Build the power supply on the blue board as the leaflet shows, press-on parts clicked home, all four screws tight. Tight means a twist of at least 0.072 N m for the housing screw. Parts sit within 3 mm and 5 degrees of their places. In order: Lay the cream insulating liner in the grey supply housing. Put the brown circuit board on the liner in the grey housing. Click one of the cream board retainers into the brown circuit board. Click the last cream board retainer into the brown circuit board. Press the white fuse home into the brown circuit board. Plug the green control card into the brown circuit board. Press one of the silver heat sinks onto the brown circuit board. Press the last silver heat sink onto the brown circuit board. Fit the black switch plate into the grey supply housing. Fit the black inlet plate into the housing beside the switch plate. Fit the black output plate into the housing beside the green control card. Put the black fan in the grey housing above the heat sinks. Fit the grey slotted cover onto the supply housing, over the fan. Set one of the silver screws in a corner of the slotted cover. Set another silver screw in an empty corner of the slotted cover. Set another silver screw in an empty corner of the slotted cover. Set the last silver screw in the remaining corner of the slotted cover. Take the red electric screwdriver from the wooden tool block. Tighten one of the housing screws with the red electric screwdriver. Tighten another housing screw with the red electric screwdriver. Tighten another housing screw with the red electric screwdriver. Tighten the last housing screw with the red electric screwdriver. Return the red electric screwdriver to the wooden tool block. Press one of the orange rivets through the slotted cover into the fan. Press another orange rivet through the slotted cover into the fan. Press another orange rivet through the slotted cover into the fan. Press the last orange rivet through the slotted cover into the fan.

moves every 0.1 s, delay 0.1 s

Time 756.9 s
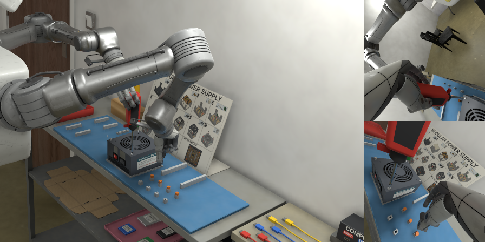C524 R500705618500600501533500594006t517535622i518567624m507547581r489544571e509588539 L469659628549587502485506599036t514479634i525426635m507426635r490427631e375623705

L476497524500506500500t498465490e471498507
L473499527500506500500t498465489e467502507
L473499528500506500500t499465489e469502505
L473499528500506501500t499465489
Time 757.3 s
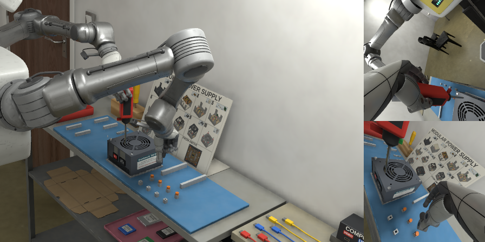C524 R500705618500600501533500594006t517535622i518567624m507547581r489544571e509588539 L461658637549587498493506600036t514479634i525426635m507426635r490427631e363622708

L474499527500506501500t499465489
L475499526501506501500t499465489
L480501521501505501500t499465489
L486503514500504501500t499465489
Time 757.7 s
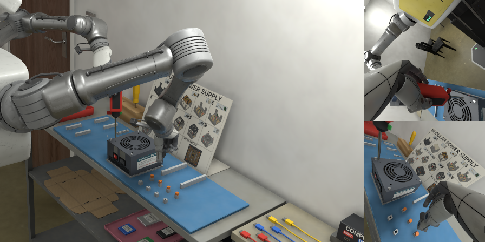C524 R500704618500600501533500594006t517535622i518567624m507547581r489544571e509588539 L451658649549587494502506600036t514479634i525426635m507426635r490427631e350623710

L492502506t499465489
Lt499465489
L499499499501500500500t499465489
Lt499465489
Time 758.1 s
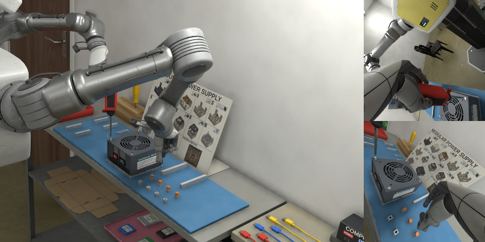C524 R500705618500600501533500594006t517535622i518567624m507547581r489544571e509588539 L448659653548588492505506600036t514479634i525426635m507426635r490427631e347625710

Lt499465489
L499498499t499465489
Lt499465489e502498501
L498500500500500499500t499465489
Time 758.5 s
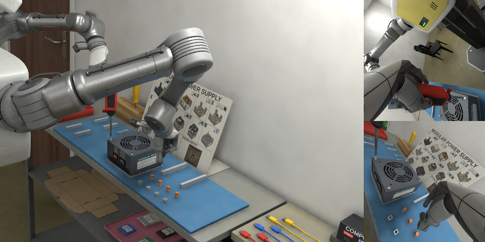C524 R500705618500600501533500594006t517535622i518567624m507547581r489544571e509588539 L448659653548588493505506600036t514479634i525426635m507426635r490427631e347625710

L497503500t499465489
L497505500499500499500t499465489
L498502500t499465489
L499502499t499465489
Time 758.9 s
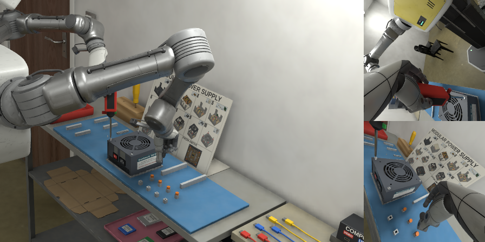C524 R500705618500600501533500594006t517535622i518567624m507547581r489544571e510588540 L447661653549587492505507600036t514479634i525426635m507426635r490427631e346625710

L499502499t500465489m499510496
L499501498t500465489
L499501499t500465489
L499502499t500465489m500510496
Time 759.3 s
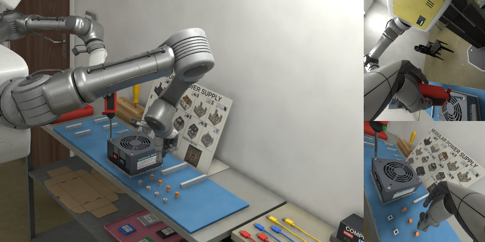C524 R500704618500600501533500594006t517535622i518567624m507547581r489544571e510588540 L447662653549587492505506600036t514479634i525426635m506426635r490427631e345626710

Lt500465489
Lt500465489
Lt500465489
Lt500465489
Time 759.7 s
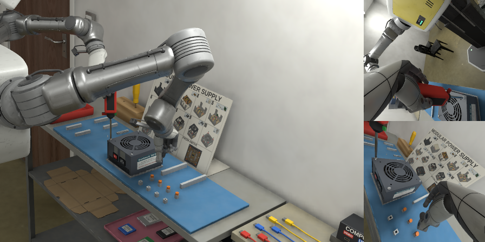C524 R500704618500600501533499594006t517535622i518567624m507547581r489544571e510588540 L447662653549587492505506600036t514479634i525426635m507426635r490427631e345626710

L500502499t500465489
Lt500465489
Lt500465490
Lt500466490
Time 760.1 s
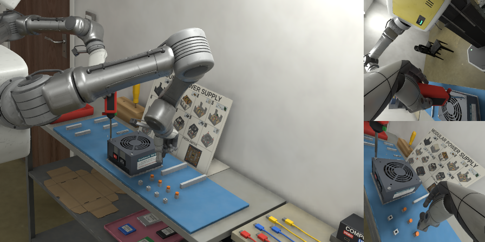C524 R500704618500600501533499594006t517535622i518567624m507547581r489544571e510588540 L447662653549587492505506600036t514479634i525426635m507426635r490427631e345626710

Lt500465490
Lt500465490
L499502499t500465490
Lt500465490
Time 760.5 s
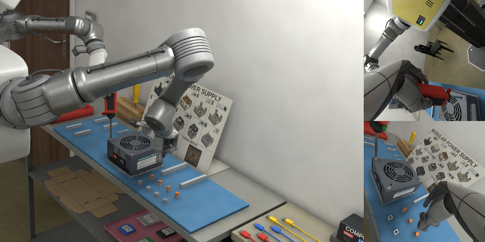C524 R500705618500600501533500594006t517535622i518567624m507547581r489544571e510588540 L447662653549587492505506600036t514479634i525426635m507426635r490427631e345626710

Lt500465490
Lt500465490
Lt500465490
Lt500465490
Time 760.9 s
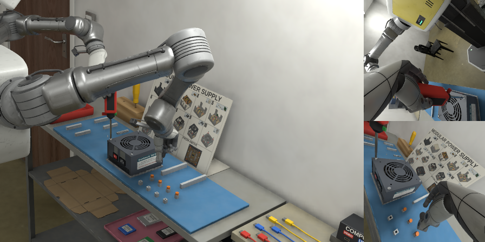C524 R500704618500600501533500594006t517535622i518567624m507547581r489544571e510588540 L447662653549587492505506600036t514479634i525426635m507426635r490427631e345626710

Lt500465490
Lt500465490
Lt500465490
L500502499t500465490
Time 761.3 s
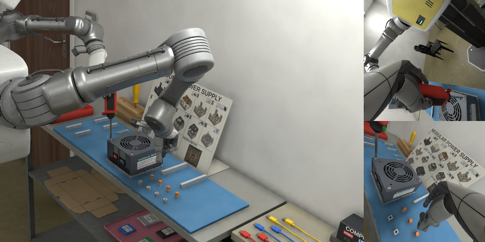C524 R500704618500600501533500594006t517535622i518567624m507547581r489544571e510588540 L447662653549587492505506600036t514479634i525426635m507426635r490427631e345626710

Lt500465490
L499502499t500465490
Lt500465490r499505498
L499503499t501465490
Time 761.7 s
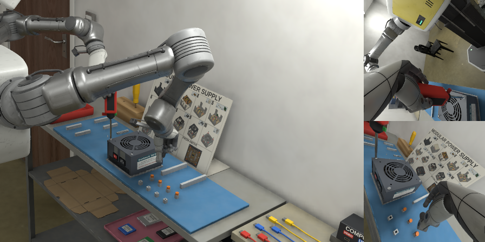C524 R500704618500600501533499594006t517535622i518567624m507547581r489544571e510588540 L447662653549587492505506600036t514479634i525426635m507426635r490427631e345626710

Lt501465490m500509497
Lt501465490
Lt501465490
Lt501465490
